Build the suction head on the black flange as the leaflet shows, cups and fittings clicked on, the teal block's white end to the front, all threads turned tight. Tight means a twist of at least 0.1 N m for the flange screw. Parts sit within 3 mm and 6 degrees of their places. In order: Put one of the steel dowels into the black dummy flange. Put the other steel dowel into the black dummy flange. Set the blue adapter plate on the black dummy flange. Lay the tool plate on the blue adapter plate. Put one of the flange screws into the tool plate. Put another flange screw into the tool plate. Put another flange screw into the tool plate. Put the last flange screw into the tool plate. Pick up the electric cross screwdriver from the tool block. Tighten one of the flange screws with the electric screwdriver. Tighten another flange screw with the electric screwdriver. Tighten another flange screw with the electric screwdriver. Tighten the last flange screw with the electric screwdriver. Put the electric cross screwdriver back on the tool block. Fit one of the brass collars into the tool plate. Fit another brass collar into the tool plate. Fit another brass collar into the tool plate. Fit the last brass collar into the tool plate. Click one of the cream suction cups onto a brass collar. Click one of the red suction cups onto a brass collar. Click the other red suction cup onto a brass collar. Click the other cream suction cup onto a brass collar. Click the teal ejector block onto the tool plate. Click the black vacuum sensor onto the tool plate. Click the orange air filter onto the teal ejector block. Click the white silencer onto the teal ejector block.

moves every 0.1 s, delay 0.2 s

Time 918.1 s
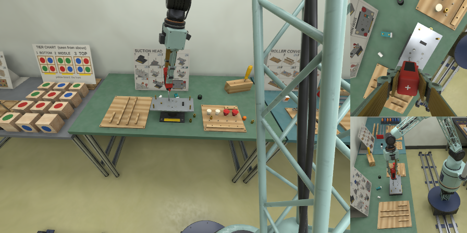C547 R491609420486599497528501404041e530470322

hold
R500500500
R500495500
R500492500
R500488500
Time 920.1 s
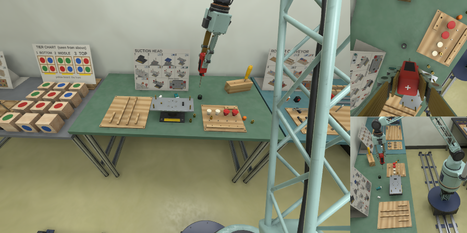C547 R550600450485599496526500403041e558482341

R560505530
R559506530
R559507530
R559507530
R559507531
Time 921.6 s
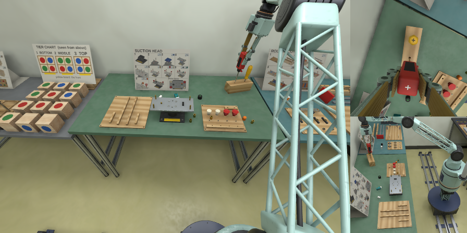C547 R613614482486599497526501403041e593526371

hold
R500501499
R499503499
R499504499500501500500
R500504500
R500504500
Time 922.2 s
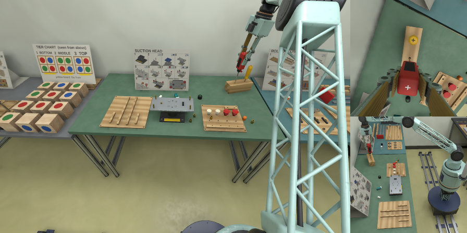C547 R613615482486599497526501403041e593526371

R500504500
R500504500
R500503500
R500502500
hold
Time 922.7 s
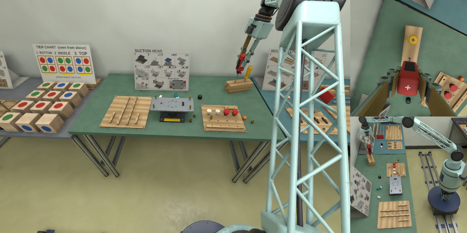C547 R613618482486599497525501403041e593526371

hold
R500503500
R500507500
R500514500
R500519499
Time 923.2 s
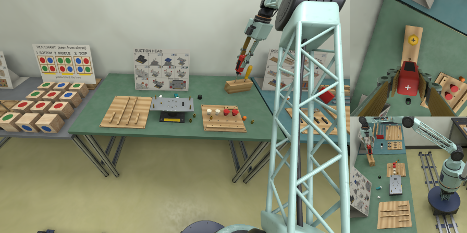C547 R613620482486599497525501403041e593526371

R500521500
R500520500
R500514500
R500509500
R500503500
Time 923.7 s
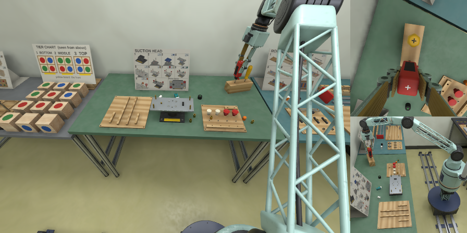C547 R613631482486599497525501403041e593528372

hold
hold
R500501500500500499515
hold
hold
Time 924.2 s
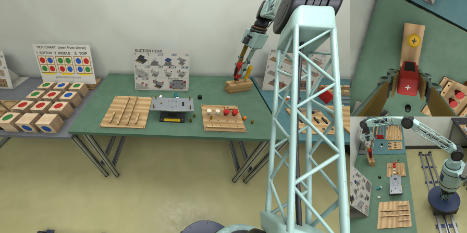C547 R613631482486599497525500403041e593529373

hold
hold
hold
R500497500
R500492500
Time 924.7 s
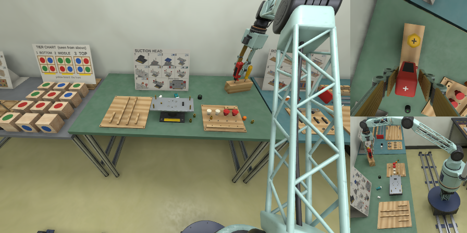C547 R613631482487599497525500403057e593528373

R500484500
R500476500
R500471500
R500468500
R500466495
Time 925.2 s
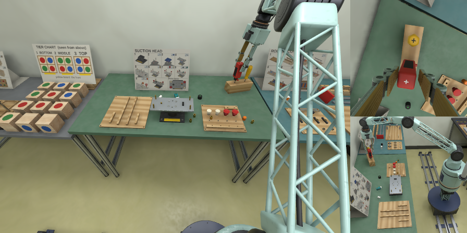C547 R613620482487599497525501403057e592526371

R501462488500500500500
R502465476500501499494
R503477465
R504487458500501498490
R505490453500502497500
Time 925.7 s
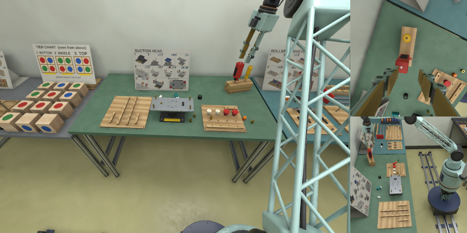C547 R614605473488599498524501403051e591511362

R505491447499502497500
R505494441499501497496
R505497438499501496500
R505497436499501496496
R506499436498500497500
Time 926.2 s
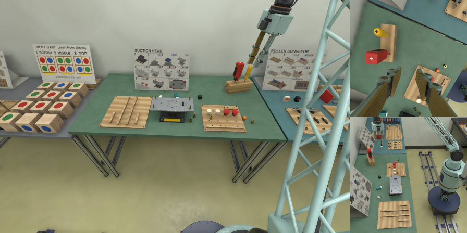C547 R616602444493600500521502402043e587483337

R506501435498500497496
R506503436498500497500
R506509438498500497497
R506521444
R504536456497499498500
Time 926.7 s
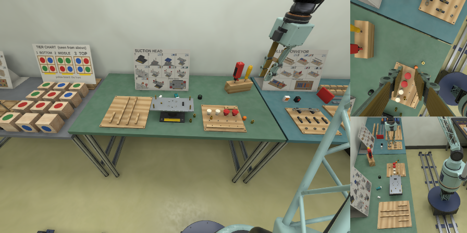C547 R620605407499600502520502402031e583465311

R503550472
R501561487
R501565496
R500563499
R500561500
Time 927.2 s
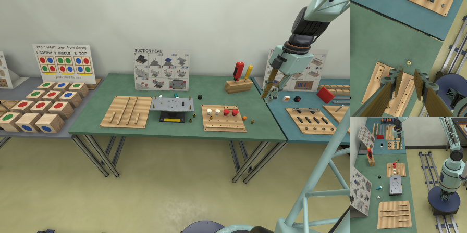C547 R621634396500600499521499402031e587468315

R500556500
R500546501
R500533501
R500522501
R500512500
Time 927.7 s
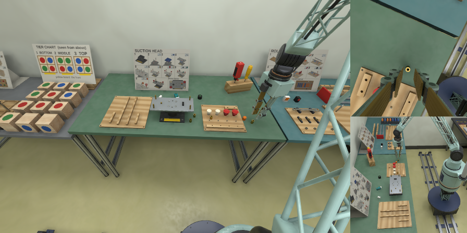C547 R621658396500600499521499402031e593480330

R500504500
hold
R500500501501500500500
hold
R500500500
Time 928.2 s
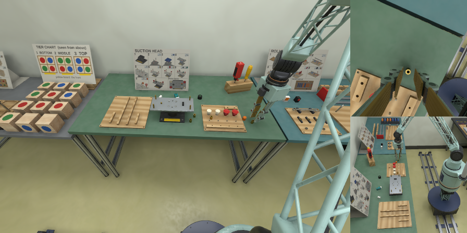C547 R621661396500600500521500402031e594482332

R500500500500499500500
R500501500500498500500
R500504500500495500500
R500507500500492500500
R499510501500492500500
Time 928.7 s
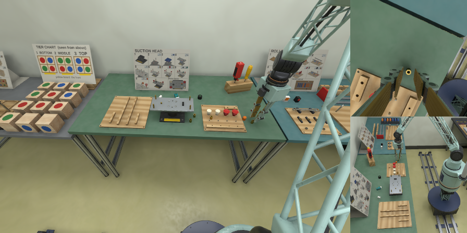C547 R621662396500600500527500404031e594482332

R499515500500495500500
R500516500500498500500
R501513500
R500507500
hold
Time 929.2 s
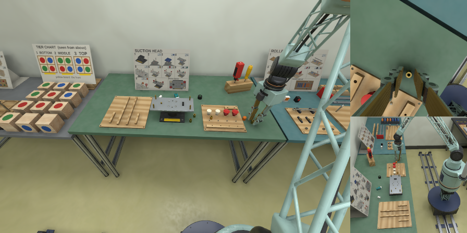C547 R621669396500600500533500406031e596486336

hold
hold
R500500500500500500480
hold
hold
hold
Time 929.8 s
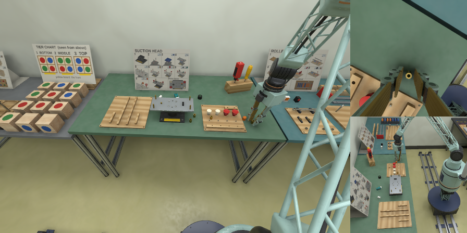C547 R621670396500600500533500406026e596486337

hold
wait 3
R500495500
R499489500500499500500
R494482500
R487478501500498500500
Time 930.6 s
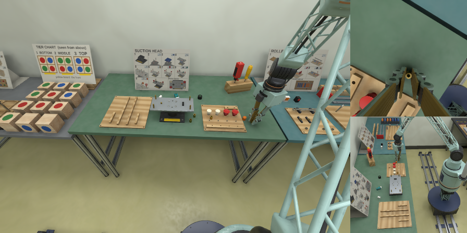C547 R621668396500600500533500406015e595485335

R472477502500494500500
R458477503500491500500
R447477503499490500500
R442477503499489501500
R439479504499488502500
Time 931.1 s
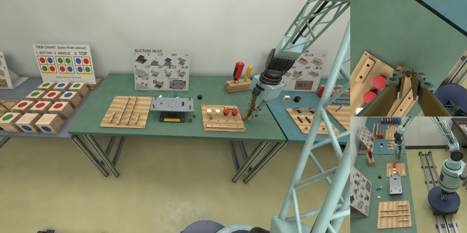C547 R604655397502600501544500410015e582476329

R439479504499488502500
R438479504499488502500
R438480504500488503500
R438482504500488503500
R438484504499488503500
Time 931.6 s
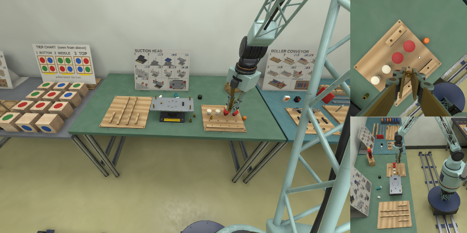C547 R574645399503600500561499421015e562469323

R437484505499488502500
R437486505499488502500
R438486504500488503500
R443488504500489503500
R452493503500491503500
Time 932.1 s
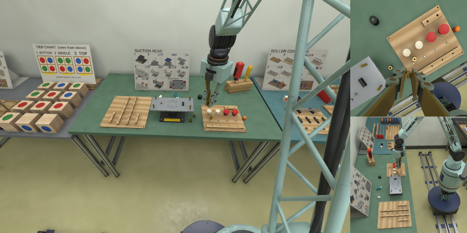C547 R541636401503600500577498436015e545467319

R464500503499493502500
R481506502
R494509501500499502500
R500508500
hold
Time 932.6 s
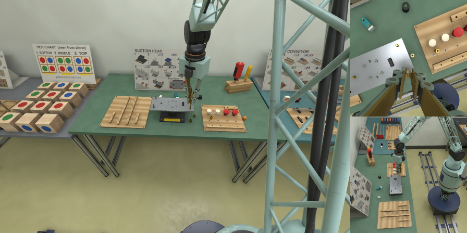C547 R522636402501600500584499446015e537468320

hold
hold
R500501501
R500502502
R500504502
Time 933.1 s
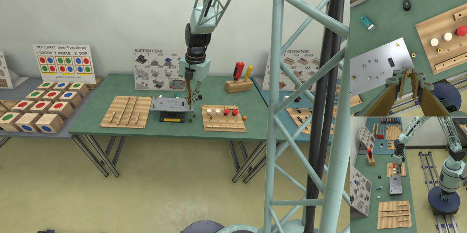C547 R522637402500600500584500446015e537468320

R500505501
R500505500500500501500
R500505500
R500505500
R500505500
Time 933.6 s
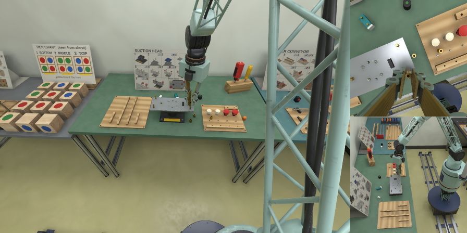C547 R522640403499600500584500446015e537470322

R500504500
R500505500
R500505500
R500505500
R500505499
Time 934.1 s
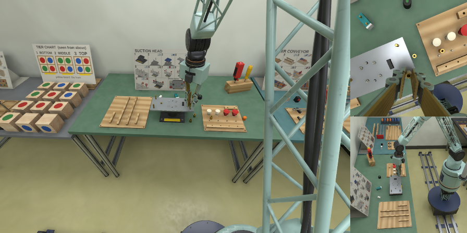C547 R522642403500600500584500446015e537471324

R500506499
R500505500
R500505500
R500505500
R500505500
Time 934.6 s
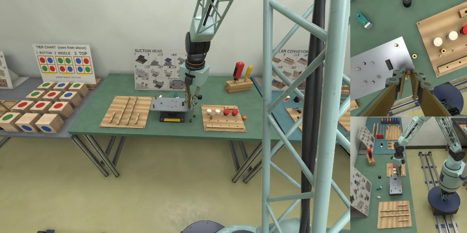C547 R522645402500600500584500446015e537472326

R500504500
hold
hold
R500500500
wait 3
R500500500500500500511
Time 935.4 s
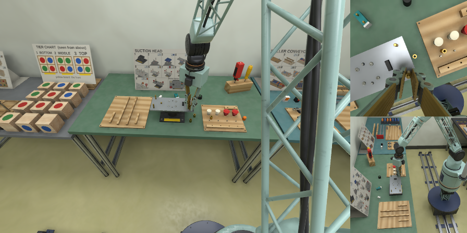C547 R522646403500600500584500446015e537472326

hold
hold
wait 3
R500499500
R500495500
R501487500
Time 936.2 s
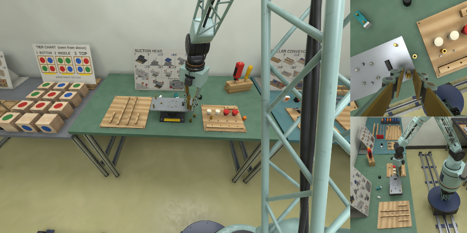C547 R522646403500600500584500446026e537472326

R501477500500502500500
R503474501499507501500
R508482504498517503500
R513492507498526505500
R515498507498531506500
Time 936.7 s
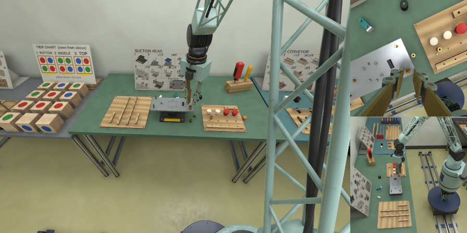C547 R524636403498600500577501436026e540468321

R515499507497533506503
R515500507497533505500
R515503507497533505500
R515508507497533505500
R514520507497529504500
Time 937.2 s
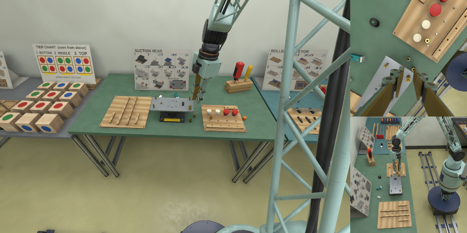C547 R532636407487599499526503404029e548469323

R509539505498519503500
R504551502500509501500
R501549501501503500500
R500536499
R500524500
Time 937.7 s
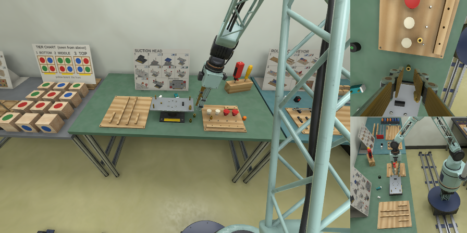C547 R536655409482598500495499400029e552479336

R500513499
R500505500
R500501500
hold
hold
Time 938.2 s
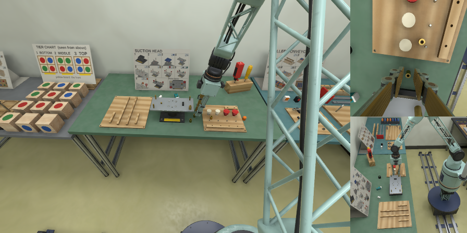C547 R536662409482598501496500400029e552482341

R498502500500498500500
R496505500500497500500
R493511500500497500500
R492514500500497500500
R493513501
R495508501
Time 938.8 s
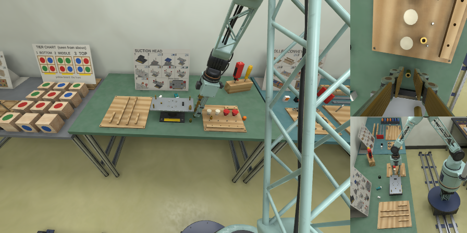C547 R534665409482598500500500400029e550485344

R497504500500500500500
hold
hold
R500500500500500500482
R500500500
